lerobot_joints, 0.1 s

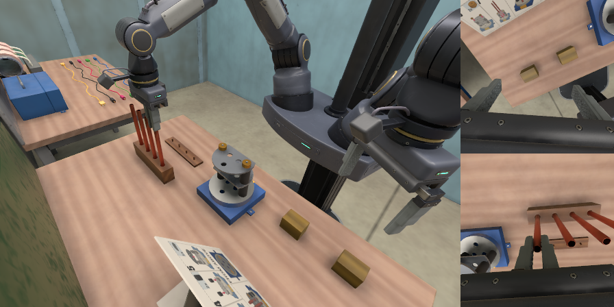R joints -20 52 -23 67 -2 65 -6, 594 -153 213, 0 0 -100, 22 -98 0, 12. L joints 22 5 12 112 -24 61 -19, 365 323 282, 0 0 -100, -34 -94 0, 110. Torso joints 501. Base. Camera 694 397 552, -43 -64 -64, -86 52 5
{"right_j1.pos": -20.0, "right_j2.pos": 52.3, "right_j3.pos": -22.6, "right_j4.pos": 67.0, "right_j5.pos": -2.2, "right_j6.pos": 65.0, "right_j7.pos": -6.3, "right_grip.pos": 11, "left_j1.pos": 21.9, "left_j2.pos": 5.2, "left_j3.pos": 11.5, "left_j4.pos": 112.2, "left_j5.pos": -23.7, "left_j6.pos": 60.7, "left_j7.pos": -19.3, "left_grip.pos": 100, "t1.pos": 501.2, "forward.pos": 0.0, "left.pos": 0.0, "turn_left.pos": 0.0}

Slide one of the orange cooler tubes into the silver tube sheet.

{"right_j1.pos": -21.4, "right_j2.pos": 49.4, "right_j3.pos": -22.7, "right_j4.pos": 63.9, "right_j5.pos": -2.7, "right_j6.pos": 71.1, "right_j7.pos": -5.9, "right_grip.pos": 0, "left_j1.pos": 21.9, "left_j2.pos": 5.2, "left_j3.pos": 11.5, "left_j4.pos": 112.2, "left_j5.pos": -23.7, "left_j6.pos": 60.7, "left_j7.pos": -19.3, "left_grip.pos": 100, "t1.pos": 501.3, "forward.pos": -0.1, "left.pos": 0.0, "turn_left.pos": 0.0}
